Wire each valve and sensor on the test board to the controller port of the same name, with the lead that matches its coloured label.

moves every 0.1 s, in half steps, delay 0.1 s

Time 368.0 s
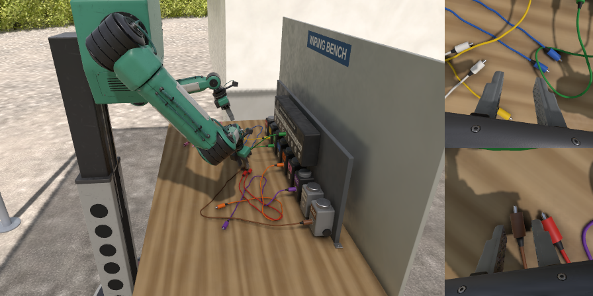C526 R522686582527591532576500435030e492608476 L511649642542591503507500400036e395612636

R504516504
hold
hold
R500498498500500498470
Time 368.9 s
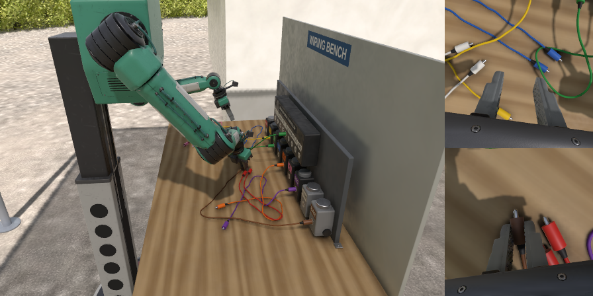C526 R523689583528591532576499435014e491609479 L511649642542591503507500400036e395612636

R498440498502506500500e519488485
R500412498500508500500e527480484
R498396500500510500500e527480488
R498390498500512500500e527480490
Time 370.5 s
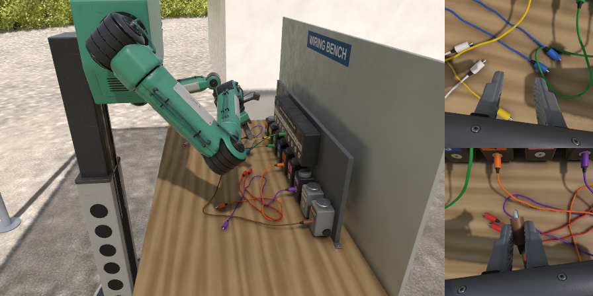C526 R528635549541591509522500402014e498604453 L511649642542591503507500400036e395612636

R585510482500514500500
R578514495500506500500
R568518499e519484511
R560516500500502498500e517484511
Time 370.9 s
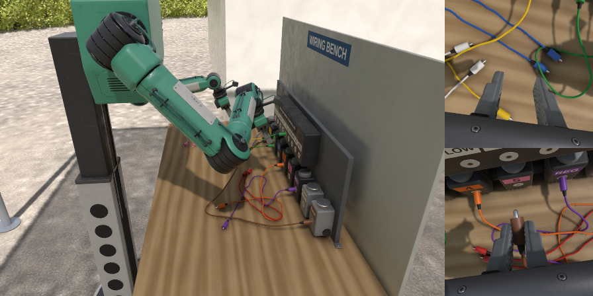C526 R546637544541591503508500400014e501601452 L511649642542591503507500400036e395612636

R548514501e513488513
R528508500
R510502499
hold
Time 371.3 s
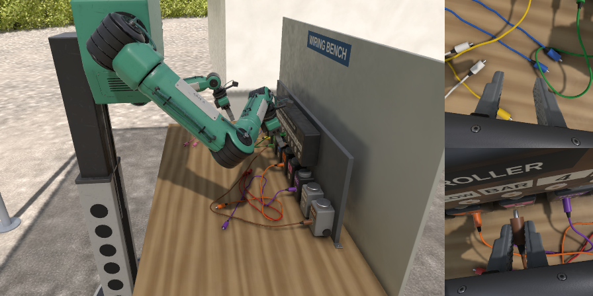C526 R557641544542591503507500400014e504599455 L511649642542591503507500400036e395612636

R496498498
hold
hold
hold
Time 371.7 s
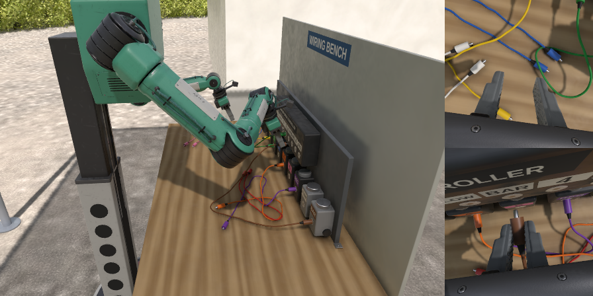C526 R557641545542591503507500400014e504599455 L511649642542591503507500400036e395612636

R496498496
hold
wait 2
R508500501
R516500503500500498500
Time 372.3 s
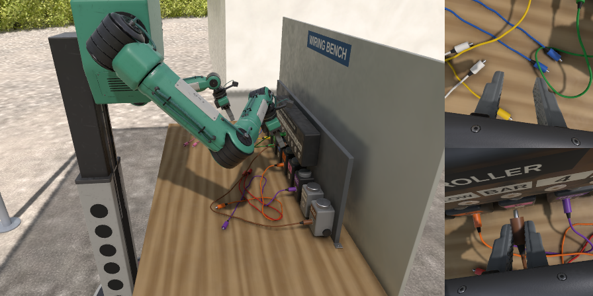C526 R557641544542591503507500400014e503599454 L511649642542591503507500400036e395612636

R518498501
R514498499
R514498499
R518498499
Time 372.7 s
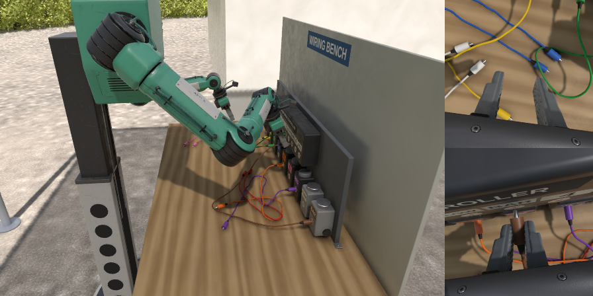C526 R561641545543590503507500400014e504598456 L511649642542591503507500400036e395612636

R528496500
R538496501
R532498500
hold
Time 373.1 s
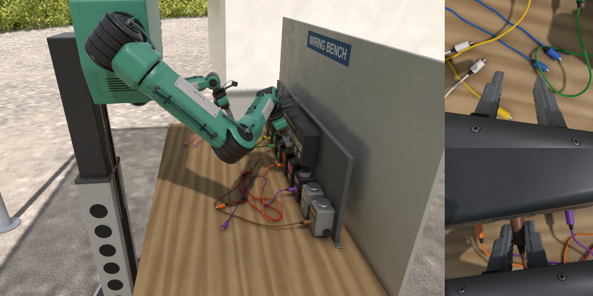C526 R563641545541591503507500400014e506597458 L510649642543590503507500400036e396612636

R522498497
R514500497
R504500498
R494500498
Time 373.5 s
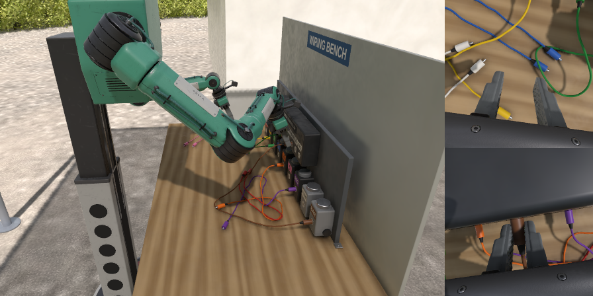C526 R563641545541591503507500400014e506597458 L510649642542590503507500400036e396612636

R492500497
hold
hold
R494500498500498500522
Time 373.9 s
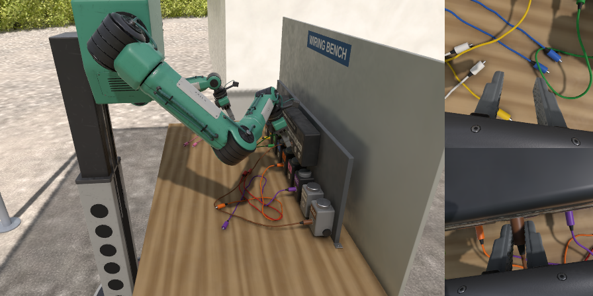C526 R563641545543590503507500400014e505598457 L511649642542591503507500400036e396612636

hold
hold
hold
R488486495 L502500494500512500500
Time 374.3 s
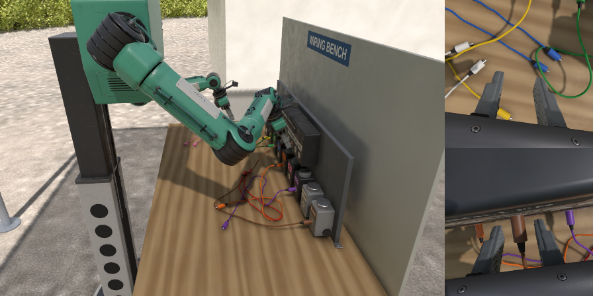C526 R563641545543590503508500400036e505598457 L511649642542591503507500400036e395612636

R472464494e505494490 L509506491500532500500
R457446485e505492478 L515512487500550500500
R446438464e499496460 L517514485500560500500
R448452436e490500437 L517514483500562500500
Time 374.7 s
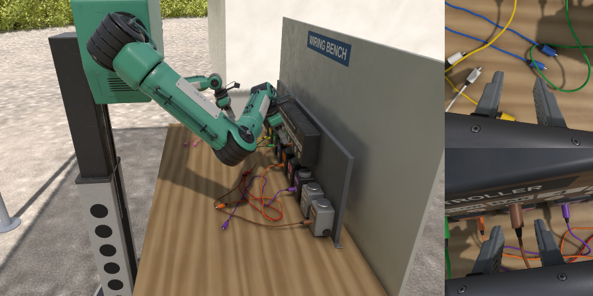C526 R557635544543590503508500400036e505597454 L513651641542591494486500401036e397608642

R462480409e479502416 L517512481500562500500
R471500394500502502500e470500402 L519512481500564500500
R475510390e465496399 L519512481500564500500
R477512392 L519514483498562500500
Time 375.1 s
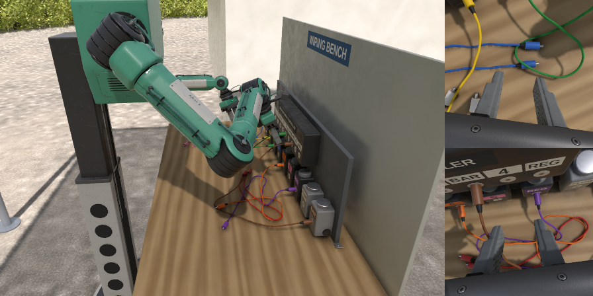C526 R549629527543590503508500400036e501597436 L517654637534591476442500419036e405601654

R477514394 L517514485498562500500
R477516394 L517514485500564500500e565498510
R477518394 L517514483500564498500
R475518394 L519514481500564498500
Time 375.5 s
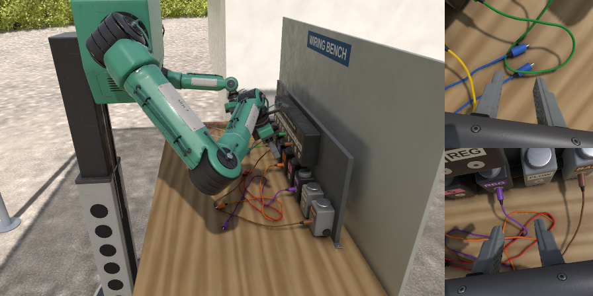C526 R544632504543590503508500400036e491595414 L522658634519591462411500455036e418599659

R477518396e444460408 L519512483500562500500
R477520394e444452412 L519514483500562500500
R477520394 L519518483502564500500
R477520396 L517528485502560500500
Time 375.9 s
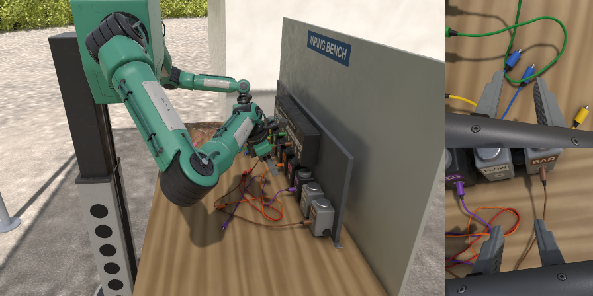C526 R540637481543590503508500400036e478587394 L526662630500590457400500501036e434599658

R477518396 L515546487500554500500
R477518396 L509554491500540500500
R477518396 L504550494500520498500
R475520396500500502500 L500534498
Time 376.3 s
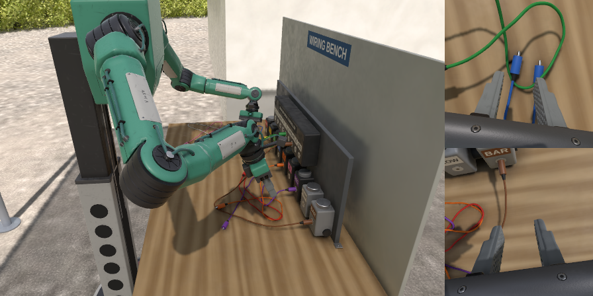C526 R535641458543590503507500400036e464574378 L530671628483590461408500540036e448600653

R475520396 L498516500
R477518396
R477518398 L498498500
R478518404
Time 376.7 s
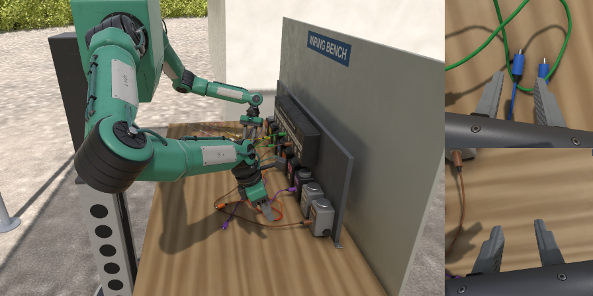C526 R530646436542591503507500400036e452559368 L530676627483591461409501542036e450602651

R481516417
R486510443
R492502473
hold
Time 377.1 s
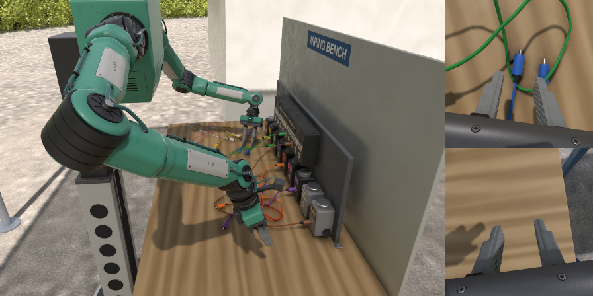C526 R527649418542591503507500400036e446547364 L530676627483591462409501542036e450602651

hold
hold
hold
R498498502
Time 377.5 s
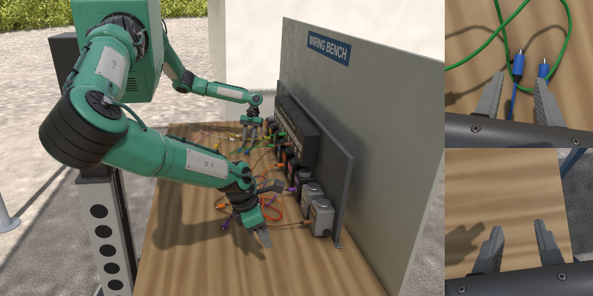C526 R527649417542591503507500400036e446547364 L530676627483591462409501542036e450602651

R498498504 L498498502
hold
hold
hold
L495522492500500500493
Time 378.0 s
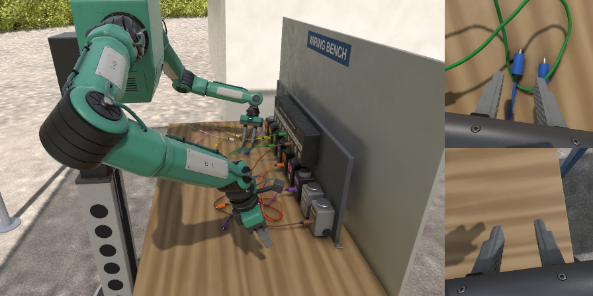C526 R527649418542591503507500400036e446547364 L530676628483591462409501542036e450602651

L491542481500498502500
L491544479
L493534485
L493530487
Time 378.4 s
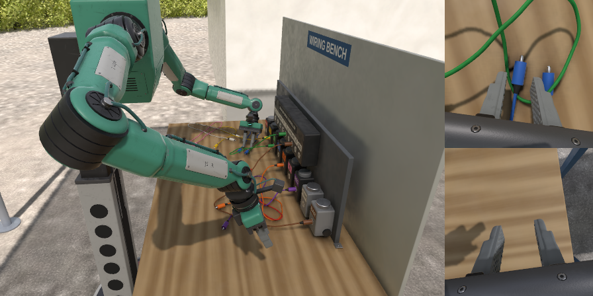C526 R527649418542591503507500400036e446547364 L529684624482590461409500541029e450604648

R498498502 L493526489
L494514494
hold
hold
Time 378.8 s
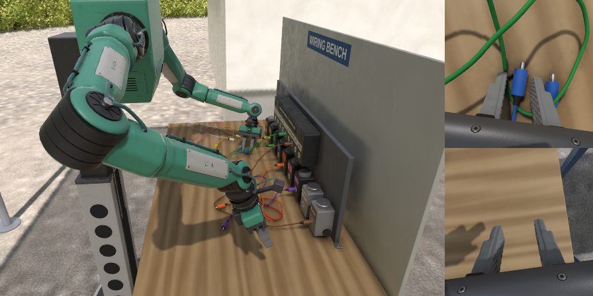C526 R527649418542591503507500400036e446547364 L528688622482590461409500541029e451606645

L498498502500500500472
hold
hold
hold
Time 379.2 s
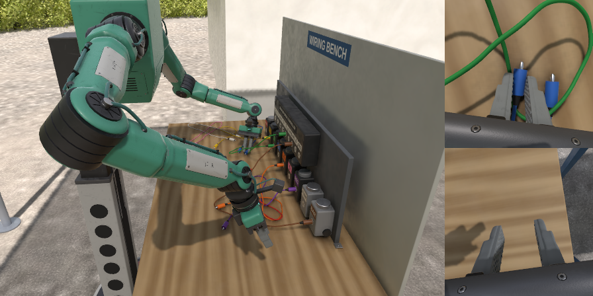C526 R527649418542591503507500400036e446547364 L528688622482590461409499541015e450606645

hold
hold
L500472500500488498500
L502442500500476498500
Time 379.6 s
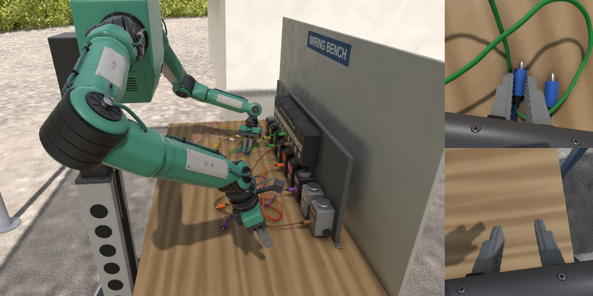C526 R527650418542591503507500400036e446547364 L528688622483590461408500540014e451606645

L502416500500464500500
L506404494500454500500
L511412487500444500500
L516430477500438500500
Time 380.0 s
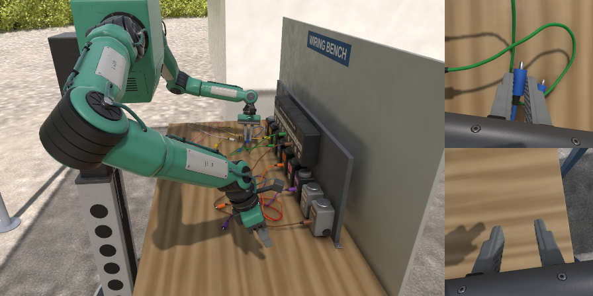C526 R527649418542591503507500400036e446547364 L530670621496591459401500511014e442603652

L518454467498436500500e469518486
L521472461498436500500e472528472
L521480457500434500500
L521482457502434500500
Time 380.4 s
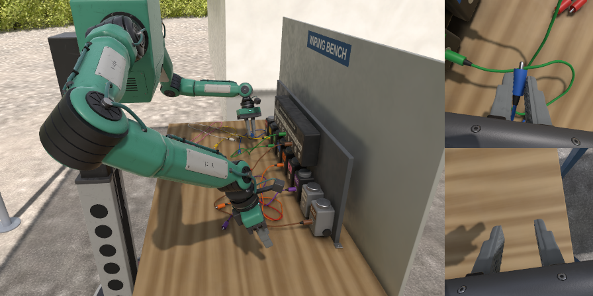C526 R527649418542591503507500400036e446547364 L534660614515591461407500464014e434606650

L523482457500434500500
L521482459500436500500
L521484461500436498500e496542436
L523492461500436498500e501546422
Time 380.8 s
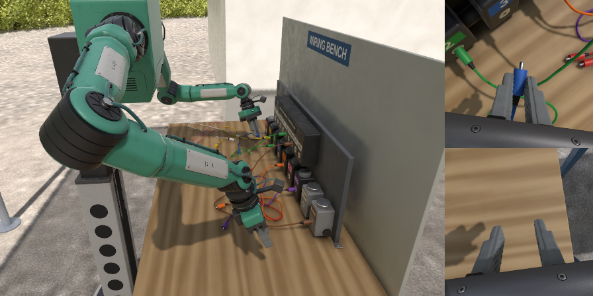C526 R527649418542591503507500400036e446547364 L539657605532591473435500424014e431613641

L523508461500434500500
L524526466500434500500
L524550470502436500500
L526564474502442500500
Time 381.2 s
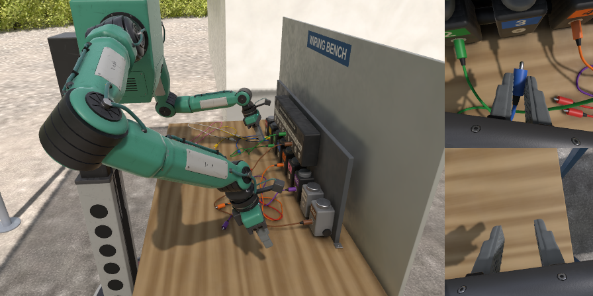C526 R527650418542591503507500400036e446547364 L545660597541591491479500402014e432622623

L527566482500458500500
L527562490500474498500
L526552500500488498500
L522540503500496500500
